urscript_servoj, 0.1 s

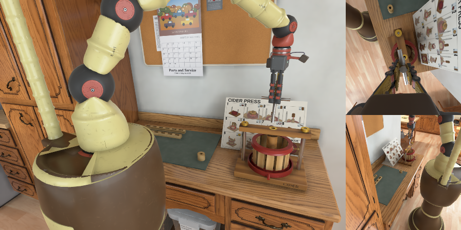R joints 38 33 23 66 1 59 -125, 592 -429 376, -1 1 -100, 100 -6 -1, 20. Torso joints 415. Base. Camera -343 -541 699, 76 52 -39, 53 -84 -9
servoj([0.6567, 0.5686, 0.3964, 1.1550, 0.0106, 1.0281, -2.1755])
rq_move(217)
set_torso([0.415])
set_base([0.000, 0.000, 0.0000])

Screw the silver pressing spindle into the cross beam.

servoj([0.6566, 0.5849, 0.4020, 1.1467, 0.0102, 1.0053, -2.1984])
rq_move(236)
set_base([0.000, 0.000, -0.0003])
